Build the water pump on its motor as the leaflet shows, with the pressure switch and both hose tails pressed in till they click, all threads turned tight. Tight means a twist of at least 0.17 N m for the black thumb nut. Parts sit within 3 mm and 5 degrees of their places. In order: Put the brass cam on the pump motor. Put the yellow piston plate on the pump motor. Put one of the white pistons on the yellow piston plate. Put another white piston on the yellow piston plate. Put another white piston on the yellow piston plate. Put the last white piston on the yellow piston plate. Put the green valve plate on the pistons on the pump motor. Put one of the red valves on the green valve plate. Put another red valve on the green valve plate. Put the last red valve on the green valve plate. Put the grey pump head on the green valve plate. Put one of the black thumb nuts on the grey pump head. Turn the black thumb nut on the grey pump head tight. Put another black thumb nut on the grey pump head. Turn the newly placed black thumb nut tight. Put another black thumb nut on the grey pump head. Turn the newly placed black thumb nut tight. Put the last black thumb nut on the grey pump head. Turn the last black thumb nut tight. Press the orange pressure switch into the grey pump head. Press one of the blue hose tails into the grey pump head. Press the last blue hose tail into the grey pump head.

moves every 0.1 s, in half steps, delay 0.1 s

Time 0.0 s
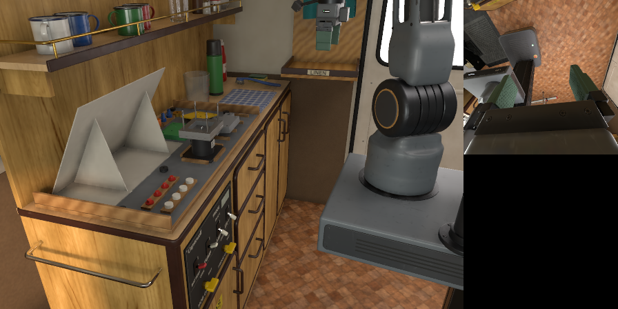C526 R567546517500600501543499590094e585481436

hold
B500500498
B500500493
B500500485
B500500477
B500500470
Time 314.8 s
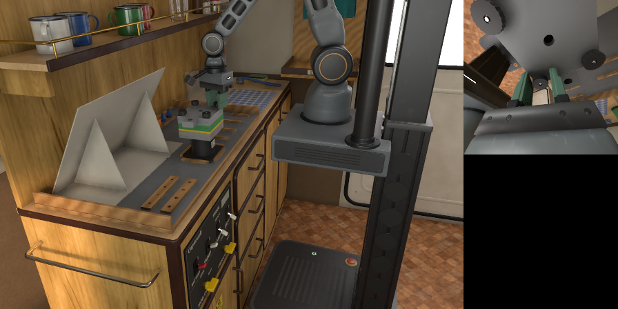C526 R487593533500600501415499552032e547484525

R500500500498394500500
R500500500498392500500
R500500500500392500500
R500500500500416500500
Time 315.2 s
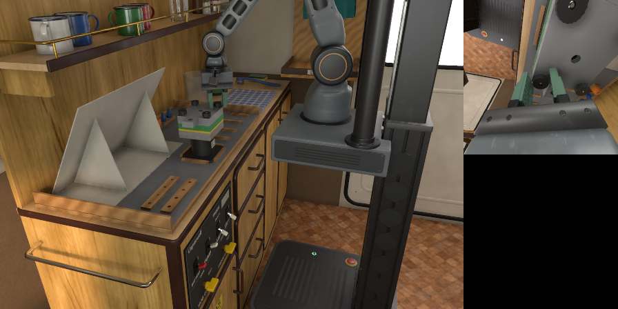C526 R487593533499600501403499476032e547484525

R500500500500458500500
hold
hold
R500500500500500500487
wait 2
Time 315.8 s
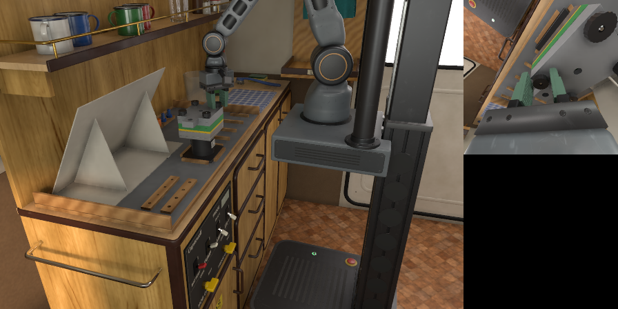C526 R487593533499600501414499449032e547484525

hold
hold
hold
R500500500500508500500
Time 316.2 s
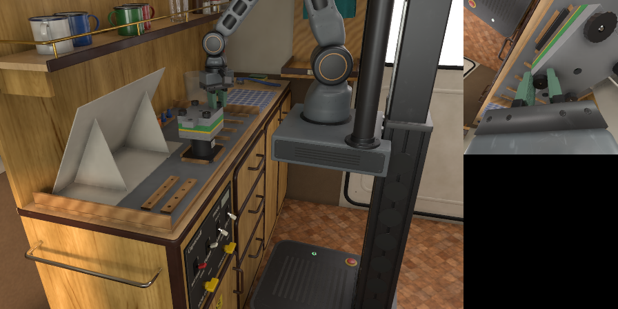C526 R487593533499600501414499449024e547484525

R500500500500546500494
R500500500500584500500
R500500500500604500500
R500500500502608500500
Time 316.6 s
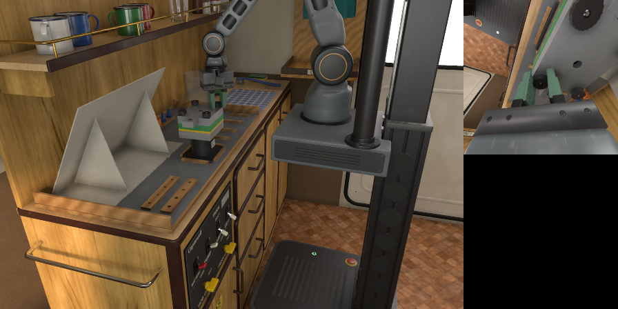C526 R487593533499600501402499479024e547484525

R500500500502608500500
R500500500500608500500
R500500500500608500500
R500500500500608500500
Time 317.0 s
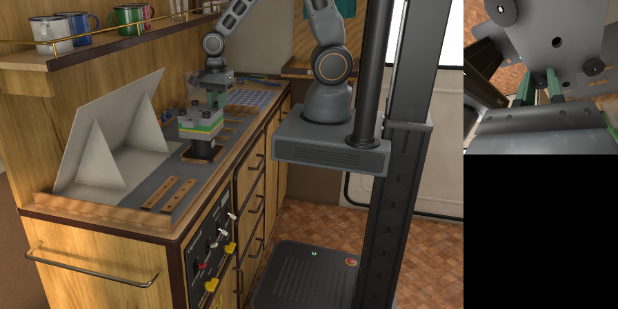C526 R487593533500600501417499555024e547484525

R500500500500608500500
R500500500500608500500
R500500500500608498500
R500500500500608498500
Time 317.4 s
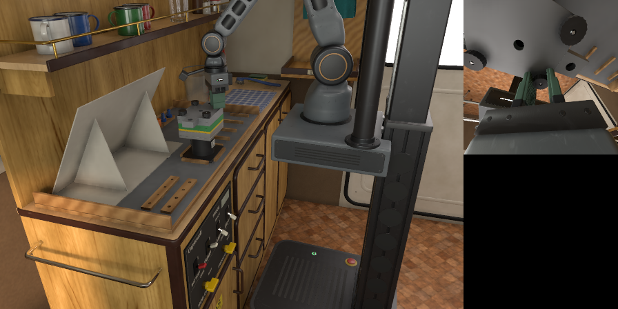C526 R487593533501600501481500598024e547484525

R498500500502608500500
R498500502502608500500
R500500502502608500500
R500500502502606500500
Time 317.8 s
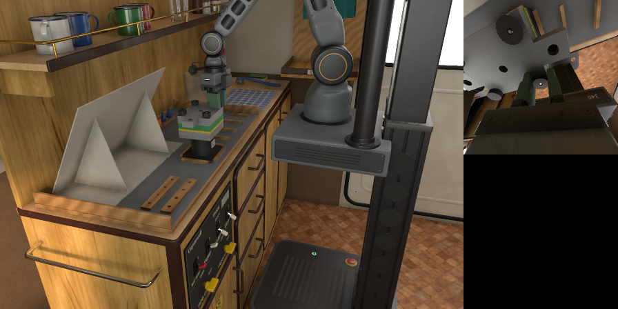C526 R487593533501600499558500582024e546484526

R500500502502606500500
R500500502502608498500
R500500502502608498500
R500500502502608498500
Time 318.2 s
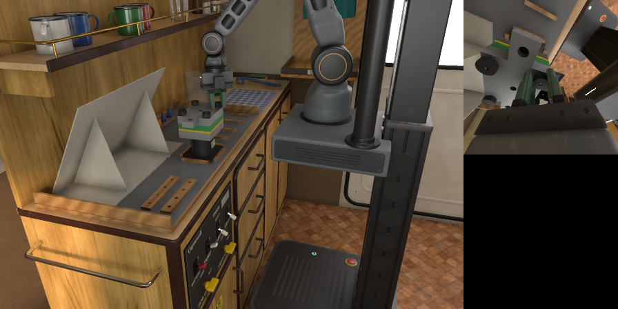C526 R487593533500600498599500516024e547484526

R500500502502608498500
R500500502500608498500
R500500502500608500500
R500500502502608498500
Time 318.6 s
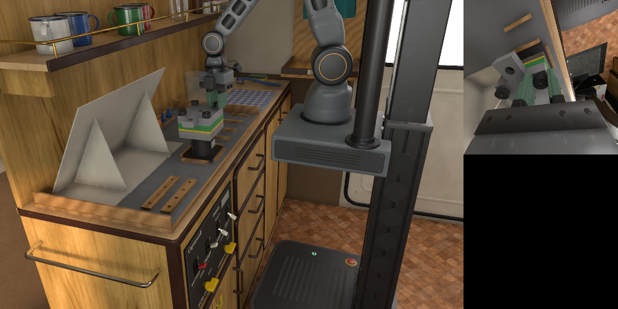C526 R487593533499600498580499441024e547484526

R500500502502608498500
R500500502500600500500
R500500502500564500500
hold
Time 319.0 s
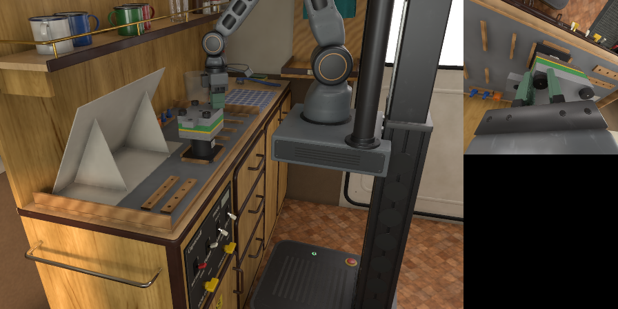C526 R487593533499600499515499401024e547484526

hold
hold
R500500502500500500510
R500500502500500500508
hold
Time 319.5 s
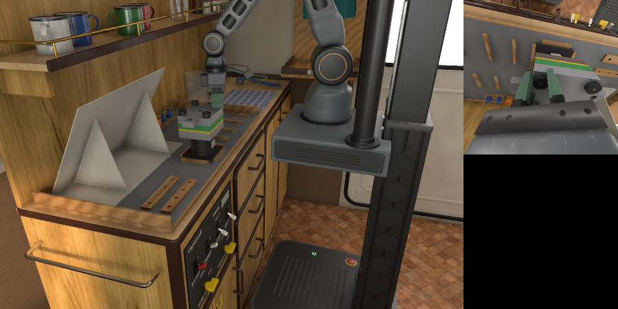C526 R487593533498600499504499400024e547484526

hold
hold
hold
R500500500500474500500
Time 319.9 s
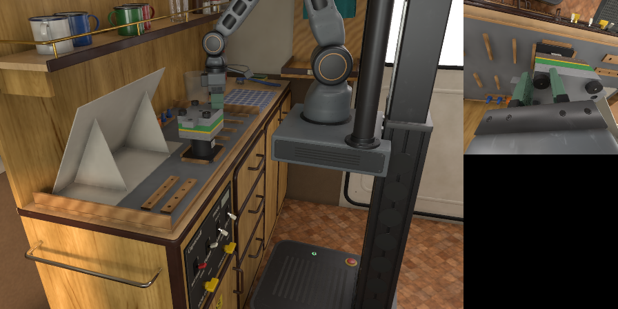C526 R487593533498600499505499400032e547484526

R500500500500432500500
R500500498500404500500
R500500500500394500500
R500500500500392500500
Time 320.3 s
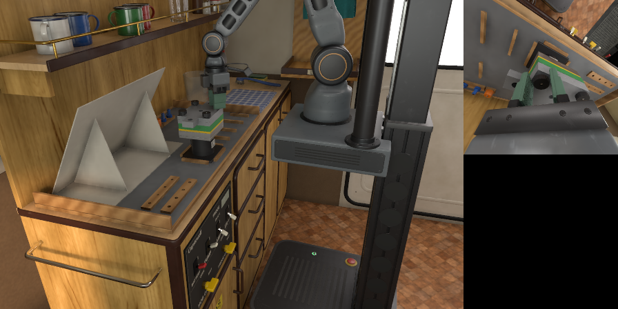C526 R487593533499600499545499411032e547484526

R502500500498392500500
R502500500498392500500
R500500500500392500500
R498500500500392500500
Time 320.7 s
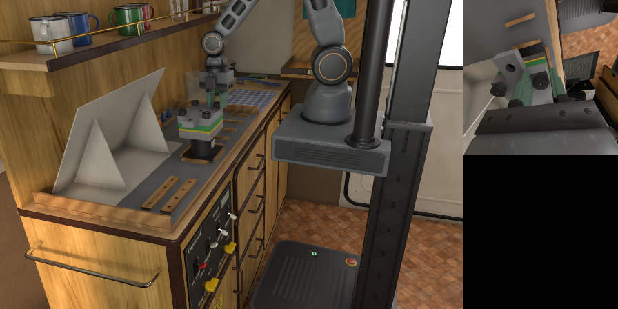C526 R487593533500600498595499470032e547484526

R500500500498392500500
R500500500498392500500
R500500500500392500500
R500500500500392500500
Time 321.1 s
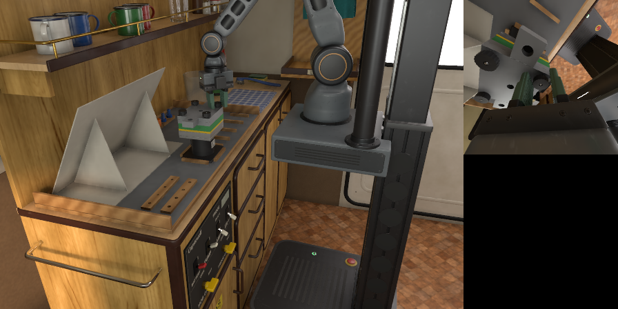C526 R487593533501600499588500547032e546484526

R500500500500394500500
R500500500498394500500
R500500500498392500500
R500500502500392500500
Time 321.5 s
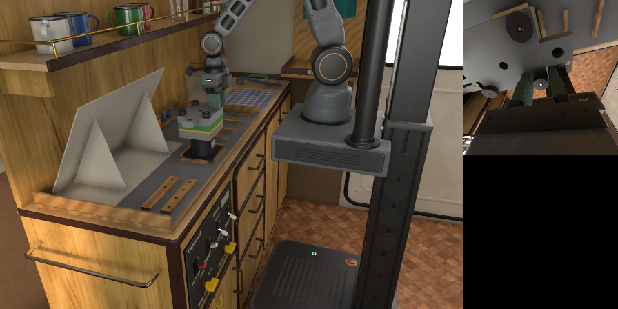C526 R487593533502600500528499596032e546484525

R500500500500392500500
R500500500498392500500
R500500500498392500500
R500498502500392502500
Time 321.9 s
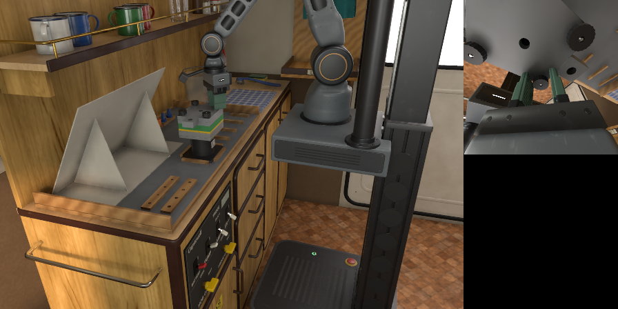C526 R487593533501600501450500587032e546484525

R500498500500392502500
R500500500500392500500
R500502500500392500500
R500500500500394500500
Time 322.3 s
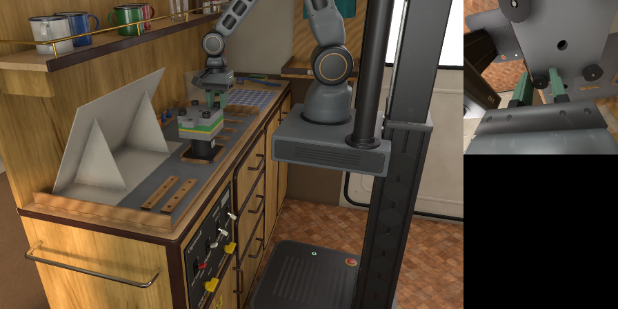C526 R487593533499600501403499525032e547484525

R500500500498394500500
R500500500498416500500
R500500500500458500500
hold
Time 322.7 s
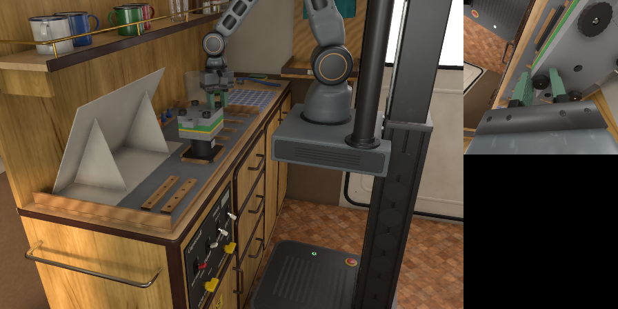C526 R487593533499600500411499454032e547484525

hold
R500500500500500500500
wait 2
R500500502500500500487
hold
R500500500
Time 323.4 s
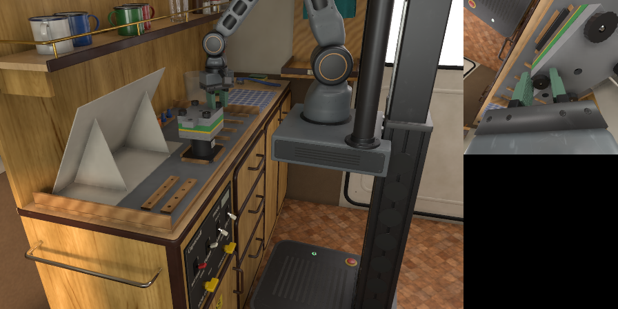C526 R487593533499600501414499449030e547484525

hold
hold
hold
R500500500500524500496
R500500500500566500500
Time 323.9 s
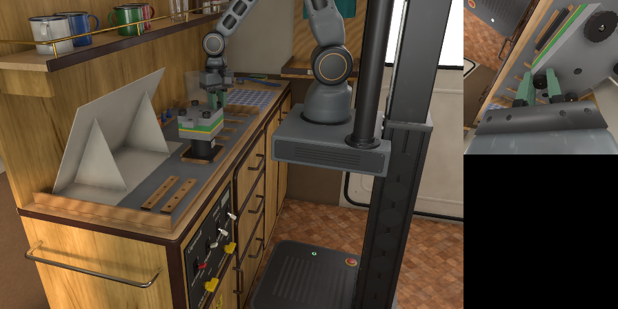C526 R487593533499600501413499451023e547484525

R500500500500596500500
R500500500500606500500
R500500500502608498500
R500500500502608498500
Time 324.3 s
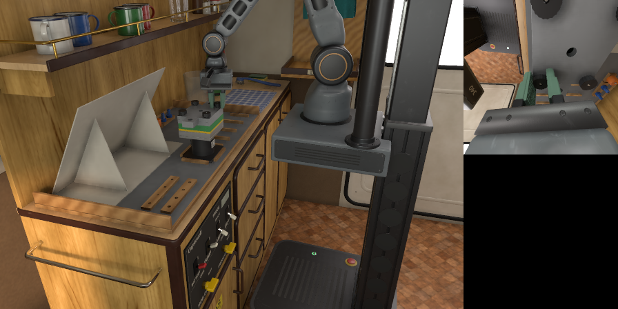C526 R487593533499600501402499518022e547484525

R500500500500608500500
R500500500500608500500
R500500500500608500500
R500500500500608500500
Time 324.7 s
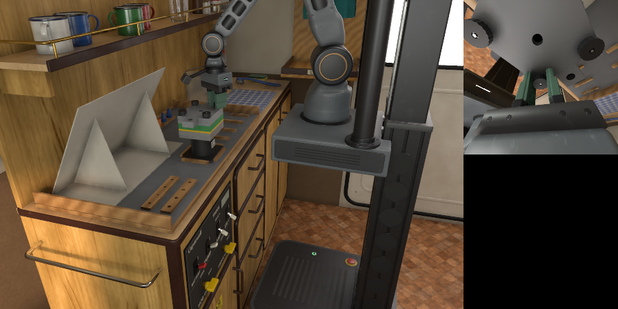C526 R487593533501600501444500583022e547484525

R498500500502608500500
R498500500502608498500
R498500500502608500500
R498500500502608500500
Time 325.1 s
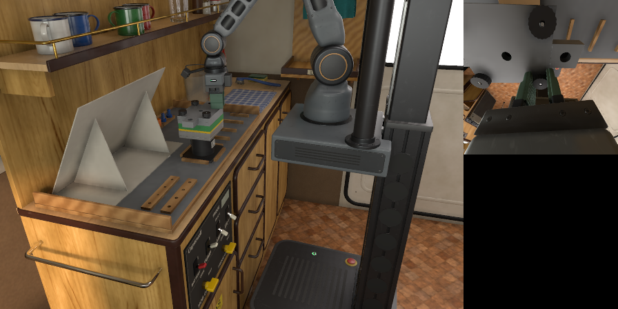C526 R487593533502600500521500598023e546484525

R498500502502608500500
R498500502502608500500
R498500502502608500500
R500500502502608500500
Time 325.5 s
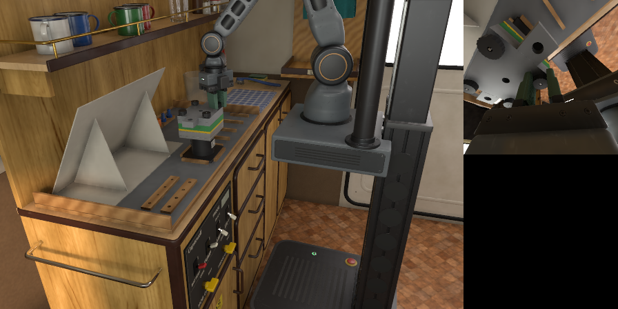C526 R487593532501600499585500553022e546484526

R500500502502608500500
R500500502502608498500
R500500502502608498500
R500500502502608498500
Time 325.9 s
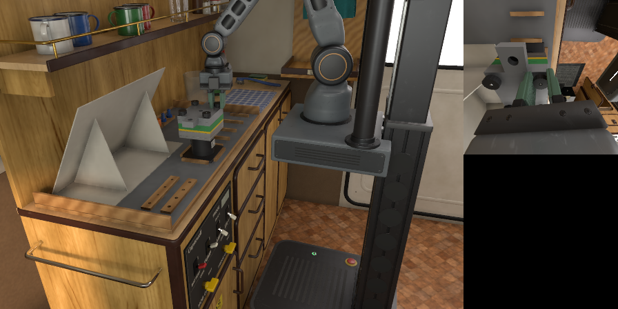C526 R487593532500600498597500476023e547484526

R500500502500608500500
R500500502500608500500
R502500502502608498500
R502500502502608498500
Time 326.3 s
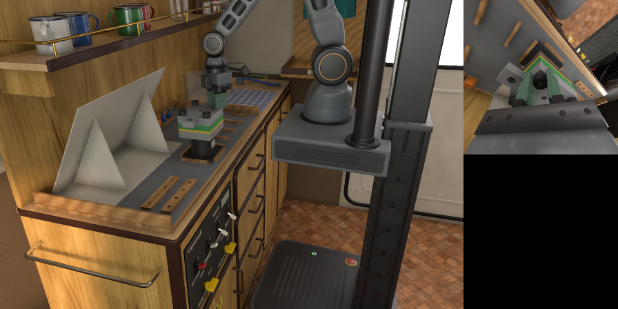C526 R487593533499600498551499414022e547484526

R502500502500584500500
R502500502500542500500
hold
hold
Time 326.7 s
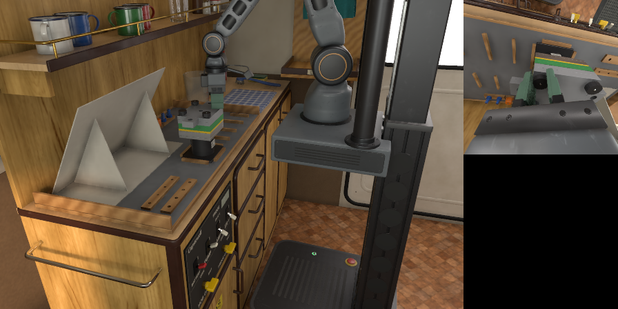C526 R487593533498600499504499400022e547484526

R502500502500498500510
hold
hold
hold
R500500500
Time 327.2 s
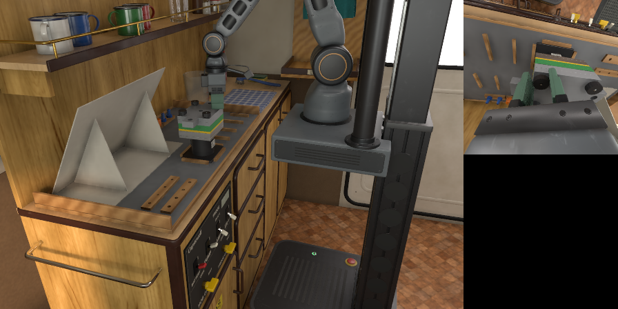C526 R487593533498600499505499400032e547484526

hold
R500500500500492500500
R500500500500456500500
R500500500500416500500
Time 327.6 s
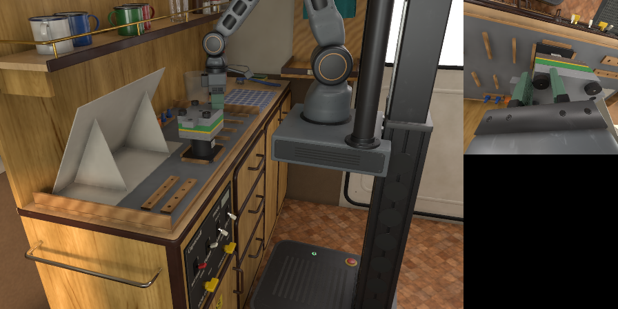C526 R487593533498600499511499401032e547484526

R500500500500396500500
R500500500500392500500
R500500500500392500500
R500500500498392500500
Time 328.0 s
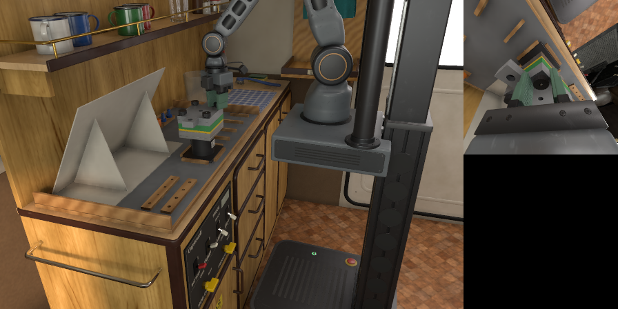C526 R487593533499600499576500435032e547484526

R500500500498392500500
R500500500500392500500
R500500500500392500500
R500500500498392500500
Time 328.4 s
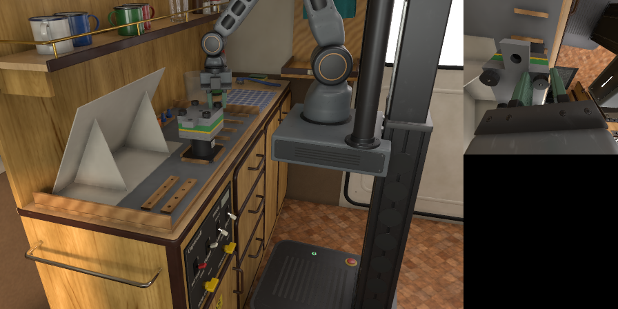C526 R487593533501600499600500509032e547484526

R500500500498392500500
R500500500500392500500
R500500500500392500500
R500500500500392500500
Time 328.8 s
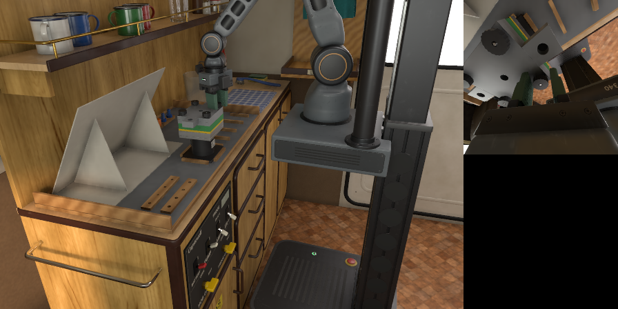C526 R487593533501600500563499578032e546484526

R500500500498392500500
R500500500498392500500
R500500500500392500500
R500500500500392500500
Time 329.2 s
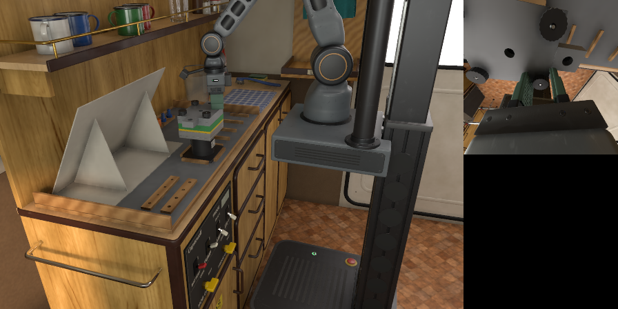C526 R487593533501600500488500599032e546484525

R500500500500392500500
R500500500498394500500
R500500500498394500500
R500500502500392502500
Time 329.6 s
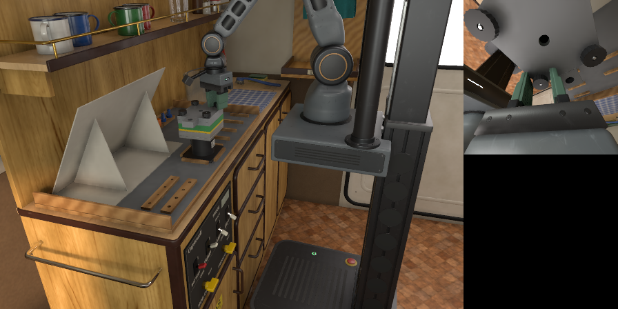C526 R487593533501600501421500561032e546484525

R500500500500392502500
R500500500500392500500
R500500500500392500500
R500500500500400500500
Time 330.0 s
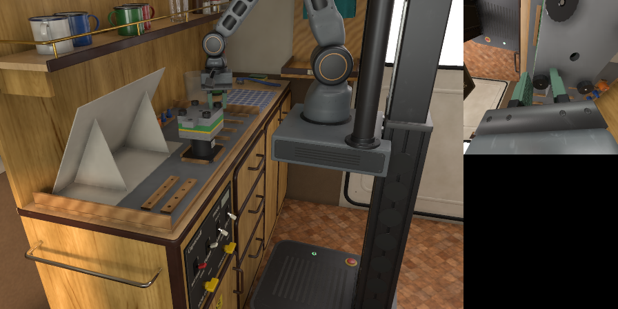C526 R487593533499600501401499485032e547484525

R500500500500436500500
hold
R500500500500496500500
hold
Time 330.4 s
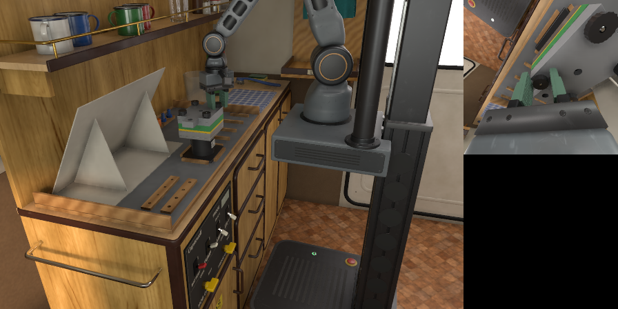C526 R487593533499600501414499449032e547484525

hold
R500500500500502500486
hold
hold
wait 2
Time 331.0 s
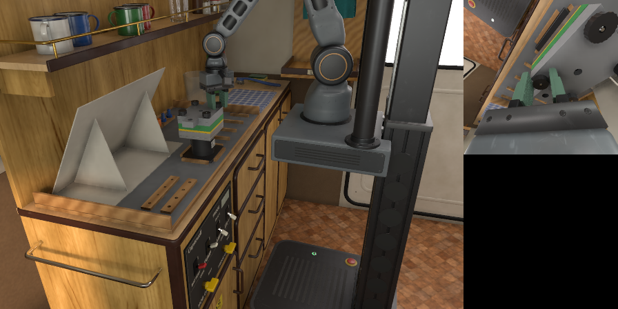C526 R487593533499600501414499450026e547484525

hold
R500500500500506500500
R500500500500544500493
R500500502500586500500
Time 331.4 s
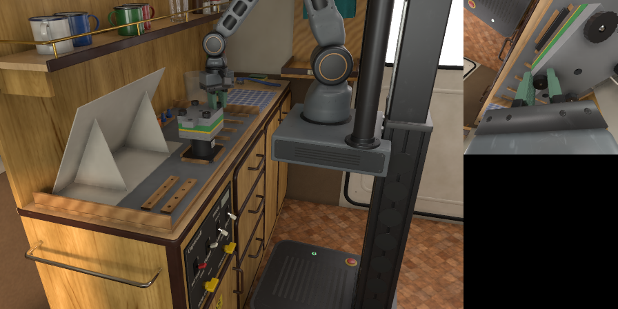C526 R487593533499600501413499451024e547484525

R500500502500604500504
R500500500500608500500
R500500500500610500500
R500500500500610500500
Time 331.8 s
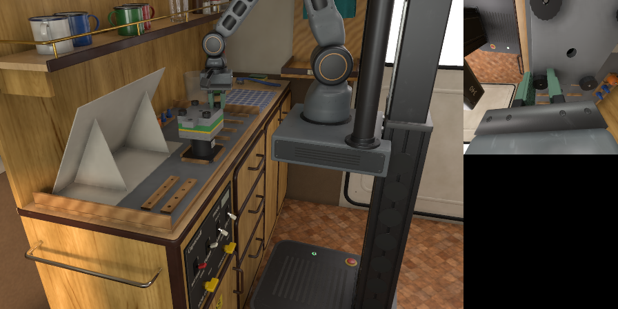C526 R487593533499600501402499519024e547484525

R500500500500610500500
R500500500500608498500
R500500500500608498500
R500500500502610500500
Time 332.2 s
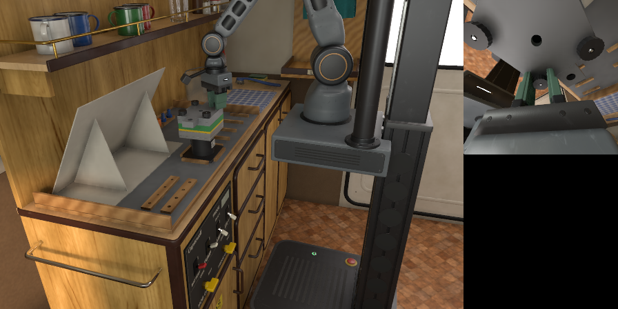C526 R487593533501600501446500584024e546484525

R500500502502610498500
R500500502502610498500
R500500502502610500500
R500500502502610500500
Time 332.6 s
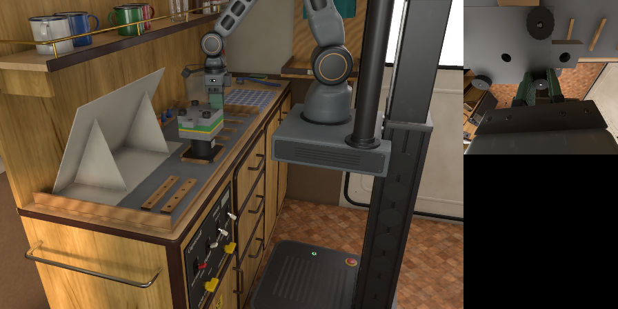C526 R487593533501600500523500597024e546484525

R500500500502608500500
R500500500502608498500
R500502500502610498500
R500502502502610498500
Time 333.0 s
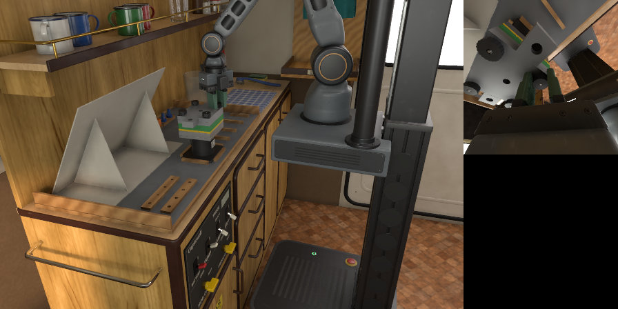C526 R487593533501600499586500550024e546484526

R500502502500610498500
R500502502500606498500
R500502502500586498500
R500502502500566498500
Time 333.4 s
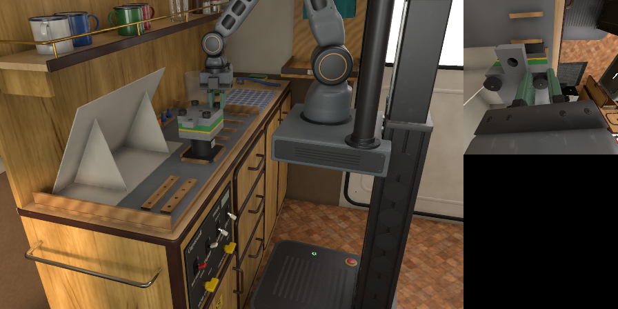C526 R487593533500600498596500473024e547484526

R500502502500558498500
R500502502500556498500
R500502500500556500500
R500502500500552500500
